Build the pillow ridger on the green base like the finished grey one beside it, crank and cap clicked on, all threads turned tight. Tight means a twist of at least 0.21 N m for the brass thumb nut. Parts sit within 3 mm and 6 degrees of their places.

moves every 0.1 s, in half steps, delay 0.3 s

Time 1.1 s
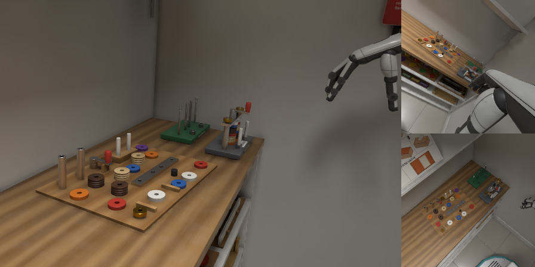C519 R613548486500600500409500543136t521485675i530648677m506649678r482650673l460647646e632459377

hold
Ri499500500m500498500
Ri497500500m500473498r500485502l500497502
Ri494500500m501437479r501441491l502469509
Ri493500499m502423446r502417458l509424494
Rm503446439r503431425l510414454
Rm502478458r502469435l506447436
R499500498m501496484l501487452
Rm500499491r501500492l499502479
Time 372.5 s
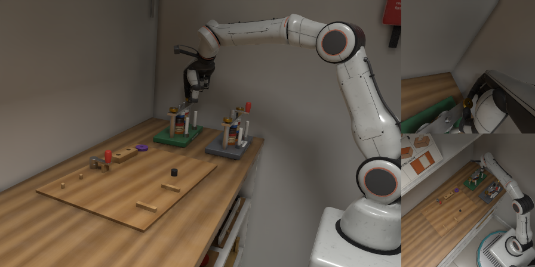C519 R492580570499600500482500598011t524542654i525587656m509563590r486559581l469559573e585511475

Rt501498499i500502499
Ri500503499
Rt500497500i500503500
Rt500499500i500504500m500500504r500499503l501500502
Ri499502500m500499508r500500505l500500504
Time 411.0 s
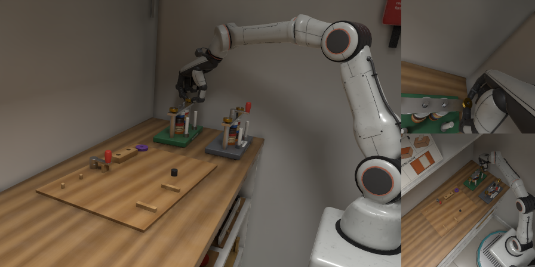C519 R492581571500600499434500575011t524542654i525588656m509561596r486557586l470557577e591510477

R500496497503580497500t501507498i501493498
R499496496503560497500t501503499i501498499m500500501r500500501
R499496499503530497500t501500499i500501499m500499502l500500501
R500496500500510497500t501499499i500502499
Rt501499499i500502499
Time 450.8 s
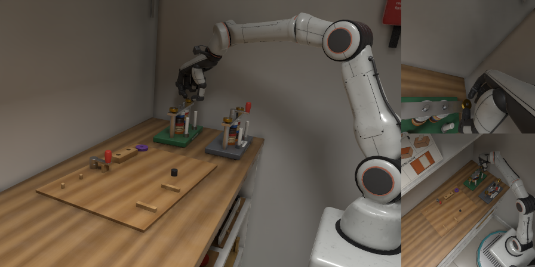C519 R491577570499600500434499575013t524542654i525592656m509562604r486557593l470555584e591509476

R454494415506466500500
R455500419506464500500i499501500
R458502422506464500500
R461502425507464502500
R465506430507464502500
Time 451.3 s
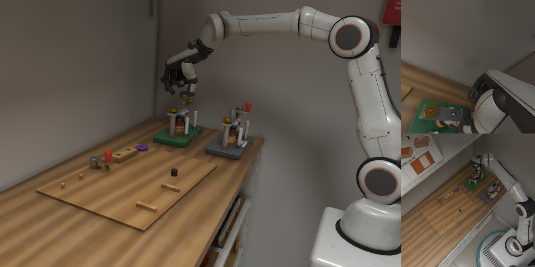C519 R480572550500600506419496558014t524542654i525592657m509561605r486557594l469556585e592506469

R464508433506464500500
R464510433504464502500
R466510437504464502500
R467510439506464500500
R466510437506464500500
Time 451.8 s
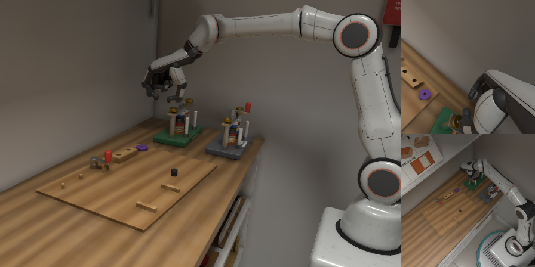C519 R467574529497599513403494523014t524541654i524592656m509561605r486557594l469556585e591506464

R467512439505466503500
R467512439505466503500
R468514437506464500500
R467514439506464500500
R466516437506464500500
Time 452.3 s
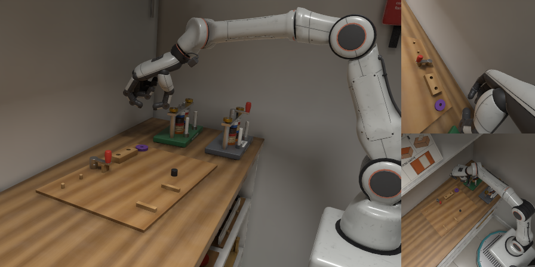C519 R457577511491598518401493489014t524541654i524592656m509561605r486557594l469556585e588507463

R464516436504464502500
R466520434504466502500
R463522431506464500500
R460526428506464500500
R459528424506466500500
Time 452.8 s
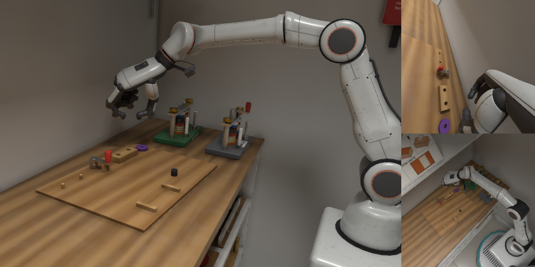C519 R448581496485597521409495459014t524541654i524592656m509561605r486557594l469556585e582509462

R458532422506468500500
R458534425504470502500
R468534443501480501500
R478530460501492501500
R490520480499498501500
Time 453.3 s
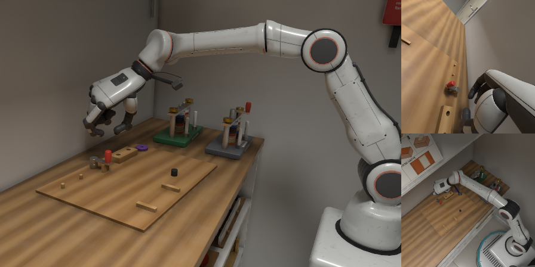C519 R435589473478595522429500429014t524541654i524592656m509561605r486557594l469556585e567518460

R498512491
R501504499
hold
hold
R503498503
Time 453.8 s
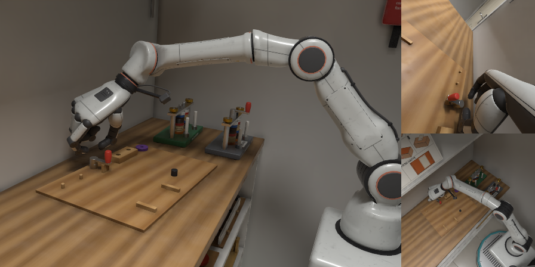C519 R430596464477595521434500425014t524541654i524592656m509561605r486557594l469556585e564521459

hold
hold
R503498503
hold
R503496503
hold
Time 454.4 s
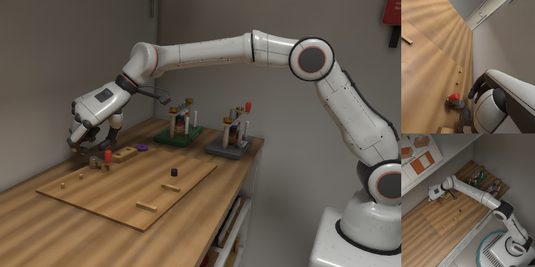C519 R430596464476595520434500425014t524541654i524592656m509561605r486557594l469556585e564521459

hold
hold
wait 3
R503508497
R502518496
R502526496
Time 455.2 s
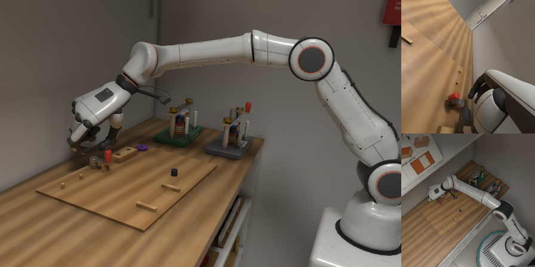C519 R430596465476595521434500425014t524541654i524592656m509561605r486557594l469556585e564521459

R503526500
R503522500
R501512501
R503504500
hold
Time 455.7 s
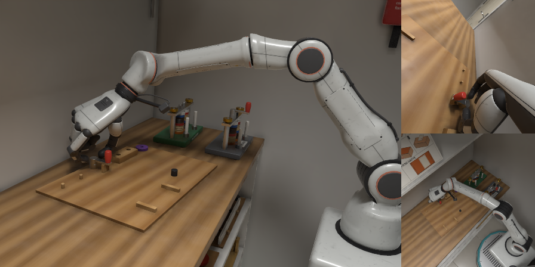C519 R430603464477595521434500425014t524541654i524592656m509561605r486557594l469556585e563522459

hold
hold
Rt500504500i500497500
Rt500506500i501495500
hold
Ri501495500
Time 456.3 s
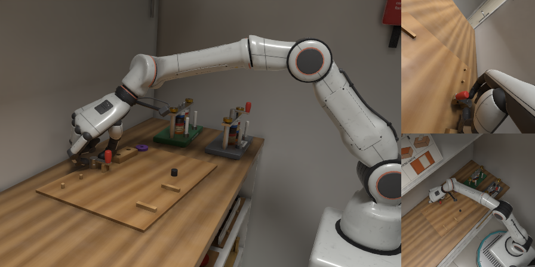C519 R430604464476595520434500425013t524542654i524592656m509561605r486557594l469556585e563522459

Ri500495500
Rt500501498i500496498r500500499
Rt501512494i502487493m500500496r500500496l501500497
Rt503523488i504479487m500499495l501501496
R503494500t504525487i505477486m500500495r500500496
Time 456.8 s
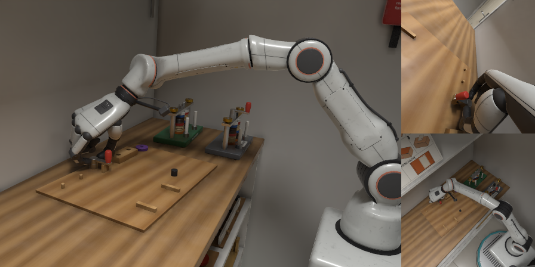C519 R430604464476595520434500425006t524546654i525586657m509561605r486557594l469556585e563522459

R503480500t504526488i505476487m500500495r500500496l501501496
R504464504m500500495r500500496
R513452518m500500496r500501496l501501497
R523448535500498500500i505475485m500500496r500501496l500501497
R536446553m500500496r500501496l500501497
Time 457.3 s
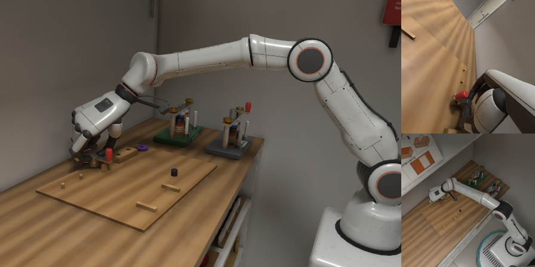C519 R430600464476595521434500425003t525549653i525584656m509561597r486557587l470557579e564521459

R546444566500498500500
R552448577500496500500m500501497r499501496l500501497
R553454578499496499500
R553458581499496499500
R553460581500496497500m500502498r500502499l500500499
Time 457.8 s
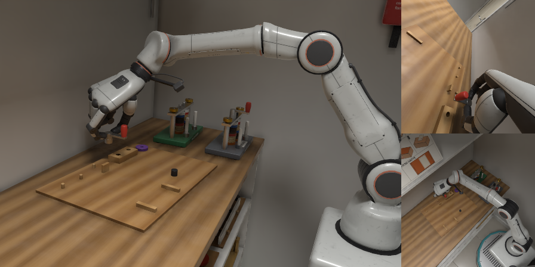C519 R438587477475595521436500423003t524549653i527584656m509561592r486558583l470558575e570517462

R556462584500496497500
R555468583500496497500
R556472584500496497500
R556474584500496497500
R557476586500496497500
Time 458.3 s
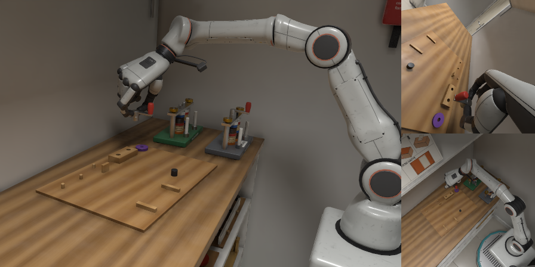C519 R454576502474595519440499420004t524549653i527584656m509564589r486560580l469559572e578513470

R557480588
R556484587499498499500
R557488586500496497500
R556492584500496497500
R552498580
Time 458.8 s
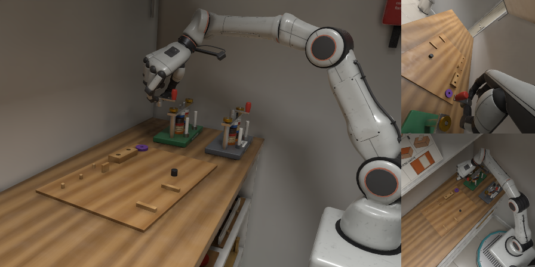C519 R467570523473595518442499419004t524549653i527584656m509564589r486560580l469559572e581514477

R542504562
R529510541501500499500
R517510522
R509508510
R504504502
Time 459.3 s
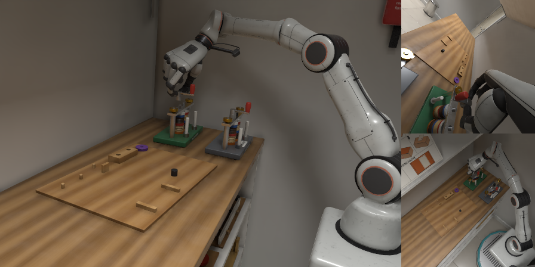C519 R480569543473595517444499417004t524549653i527584656m509564589r486560580l469559572e583519487

hold
R501498499
hold
hold
hold
R500498497
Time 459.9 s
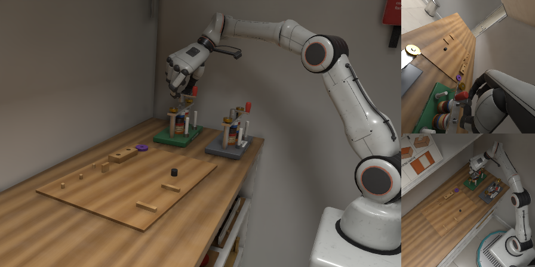C519 R482571546474595518444500417004t524549653i527584656m509564589r486560580l469559572e583519489

R500498494
hold
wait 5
R501500501497504500500
R501502501494508500500
R501504501494510500500
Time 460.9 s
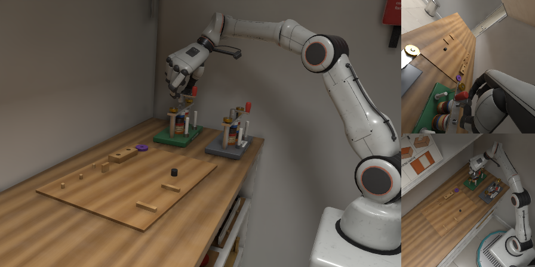C519 R482571545474595518444500417004t524549653i527584656m509564589r486560580l469559572e583519488

R501504501494510500500
R501506501496508501500
R503508500
R503510500500500500500
R501512499
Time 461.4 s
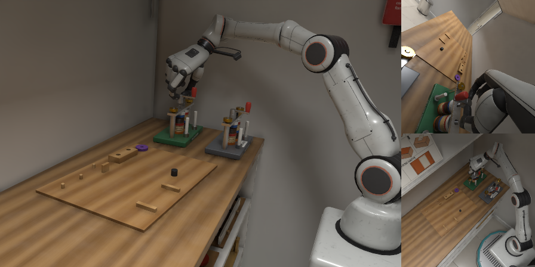C519 R482572546475596515438497421004t524549653i527584656m509564589r486560580l469559572e583519489

R501514499t505525487
R501512499
R501508499
hold
hold
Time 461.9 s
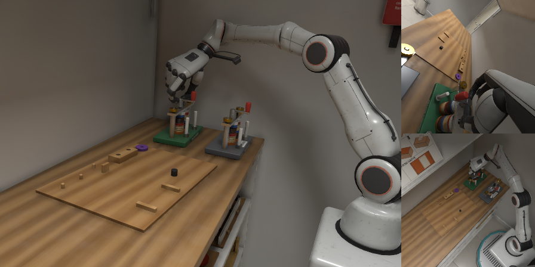C519 R482577546475596515437496422004t525549653i527584656m509564589r486560580l469559572e584519489

R501502499
R501504499
R501508499
R501514499
R501520499
R501524499
R501528499
R501530499t503525488i504475486
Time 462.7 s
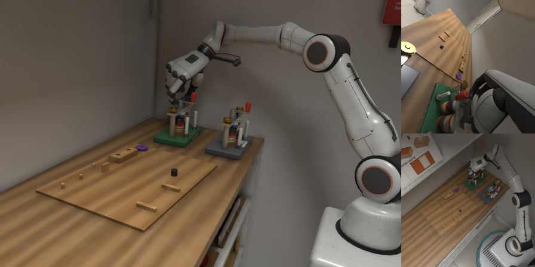C519 R482577546475596515437496422004t525549653i527584655m509564589r486560580l469559572e584519489

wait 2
R500530500
hold
R500528500
R500522500
R500514500
R500504500
R500498500
R500494500
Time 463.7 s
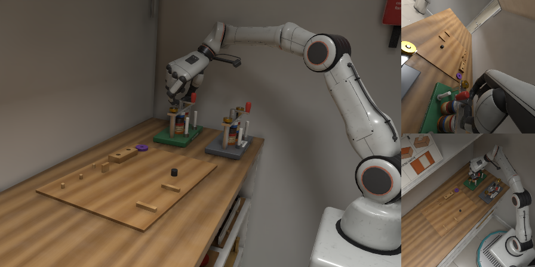C519 R482578546475596515437496422005t523548652i526584655m509564589r486560580l469559572e584519488

R500492500
hold
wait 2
R503496500t502514494i502487493
Rt500500499i500499500
R500498500t500499500i500501500
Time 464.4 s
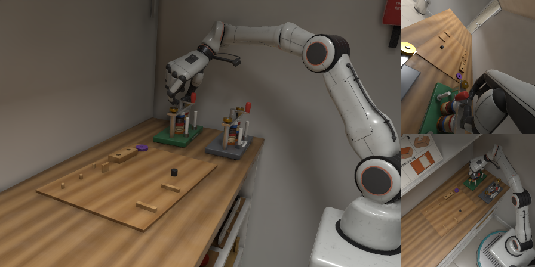C519 R482577546476596515437496422004t524548653i526584656m509564589r486560580l469559572e584519489

R500498500t500498500i500501500
Rt500498500i500501500
Rt500498500i500502500
Rt500497500i500503499
R503496500t500499500i500502499
R501482499i500502500m500499505r500499502l501498503
R503462495t500500501m500498510r500499505l500499505
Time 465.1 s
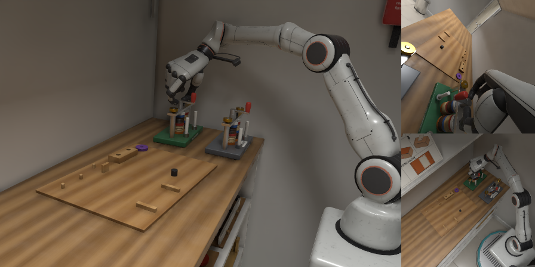C519 R482577546475596515437496422010t524544653i525587656m509564589r486560580l469559572e584519489

R503442476499504499500i499501501m500497511r500496507l501496505
R504432456497510497500m500499510r500498509l501498507
R504446427496516496500m500500506r500500505l500500505
R506472404493520495500r500501505l501500505
R506498396493522495500m500501502r500500503
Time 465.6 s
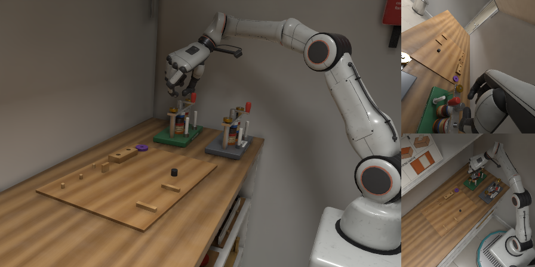C519 R482566541477596515434496425011t524543654i525590656m509561601r486557587l469555579e585516485

R506516398492524494500l501500502
R507528400492526494500r500499502l500500501
R506536401490528495500
R507540406490528495500
R507544406489528494500
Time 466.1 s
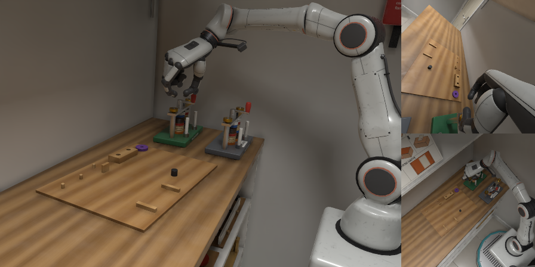C519 R483566517485598513421495440011t524543654i525590656m509562604r486557593l470556584e595506469

R507548408491526492500
R505550412492524494500
R507554411490524495500
R507554414492524497500
R506556417493522495500
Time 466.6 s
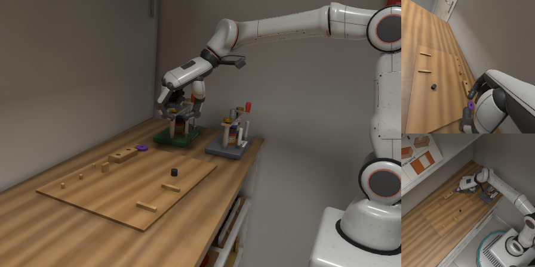C519 R485579490495600507407497463012t524543654i525590656m509562605r486557594l469555584e607500455

R506554422495518497500
R506546441496512498500
R505534461
R503524479
R502514490499500501500
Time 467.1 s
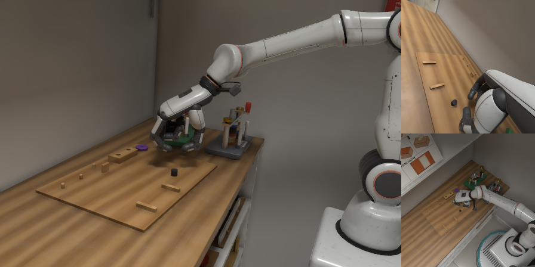C519 R487595466500600501401500484011t524543654i525590656m509562605r486557594l469555584e613499449

hold
R501500499
hold
hold
hold
hold
